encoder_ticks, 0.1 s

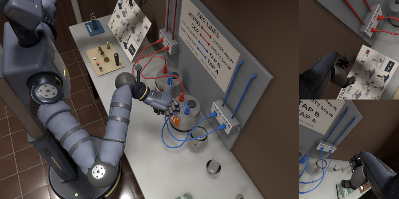R joints 67 66 -53 134 38 -103 73, 496 -324 1298, 23 -19 -95, 87 -39 29, 41, tips 15 8 124, 15 85 125, 6 44 74, -10 40 67, -21 39 60. L joints 111 72 -114 88 83 -59 1, 569 485 1218, -10 26 -96, -96 22 16, 37, tips 15 -21 124, 21 -73 125, 4 -73 126, -12 -74 122, -28 -76 109. Torso joints 908. Base. Camera 276 -844 2180, 15 55 -82, 96 -27 0
2807,2800,1443,3570,2477,875,2876,41,15,8,124,15,85,125,6,44,74,-10,40,67,-21,39,60,3307,2862,754,3048,2994,1380,2058,37,15,-21,124,21,-73,125,4,-73,126,-12,-74,122,-28,-76,109,908,0,0,2048

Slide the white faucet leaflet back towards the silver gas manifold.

2805,2800,1442,3570,2476,876,2877,41,15,8,124,15,85,125,6,43,75,-10,40,67,-21,39,60,3309,2860,741,2981,3031,1386,2091,37,15,-21,124,21,-73,125,4,-73,126,-13,-74,122,-28,-76,109,909,0,0,2048
